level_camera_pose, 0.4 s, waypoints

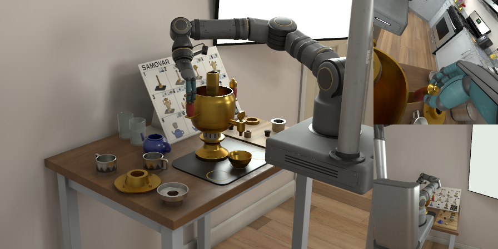R 5 498 1578, 0 100 0, 13 0 -99, 18, tips 13 25 104, 20 56 104, 5 54 104. Base. Camera 730, 0 35 94, 100 1 0
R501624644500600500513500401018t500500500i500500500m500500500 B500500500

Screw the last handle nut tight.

R501624644500600501449500414001t501515496i499492499m500493498
